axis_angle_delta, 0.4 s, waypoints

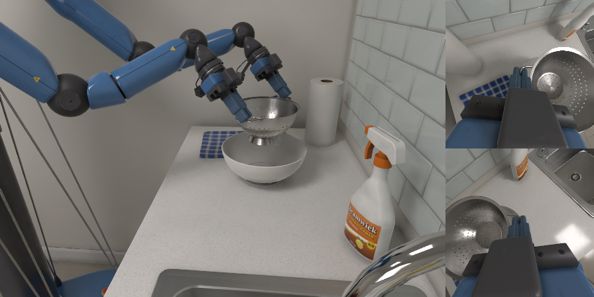R 675 3 234, 60 -34 -72, -49 -87 0, 5. L 791 207 235, 60 -34 -72, -49 -87 0, 5. Camera 705 -733 504, -10 89 -44, 99 11 -2

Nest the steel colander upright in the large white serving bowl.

right position: -0.1 0.0 -6.2; rotation: 0.31 -0.32 0.90 0.1; gripper: 0.0
left position: 0.0 0.0 -6.3; rotation: -0.06 -0.54 0.84 0.1; gripper: 0.0
